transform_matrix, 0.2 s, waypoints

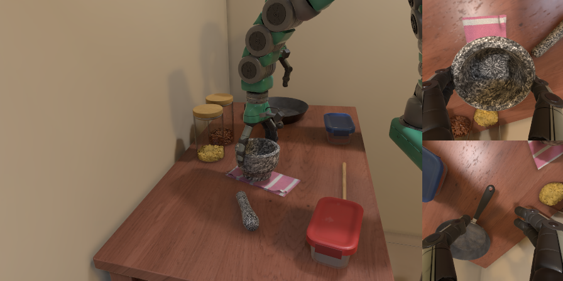R 533 -324 221, 0 0 -100, 87 49 0, 75, tips 0 -47 146, 12 45 146, -12 45 147. L 595 -58 102, 1 0 -100, 64 77 0, 120, tips 0 71 146, 12 -66 146, -12 -66 146. Camera 607 798 520, 13 -90 -41, -99 -11 -6
right matrix: -0.494 0.869 0.000 0.533 0.869 0.494 -0.003 -0.324 -0.003 -0.001 -1.000 0.221; gripper: 0.075; thumb: 0.000 -0.047 0.146; index: 0.012 0.045 0.146; middle: -0.012 0.045 0.147
left matrix: -0.766 0.643 0.005 0.595 0.643 0.766 0.002 -0.058 -0.003 0.005 -1.000 0.102; gripper: 0.120; thumb: 0.000 0.071 0.146; index: 0.012 -0.066 0.146; middle: -0.012 -0.066 0.146

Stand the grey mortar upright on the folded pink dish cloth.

right matrix: -0.496 0.868 0.001 0.533 0.868 0.496 -0.003 -0.324 -0.003 0.000 -1.000 0.221; thumb: 0.000 -0.046 0.146; middle: -0.012 0.046 0.147
left matrix: -0.766 0.643 -0.002 0.584 0.643 0.766 -0.002 -0.063 0.000 -0.002 -1.000 0.094; gripper: 0.105; thumb: 0.000 0.023 0.150; index: 0.012 -0.025 0.147; middle: -0.012 -0.026 0.147
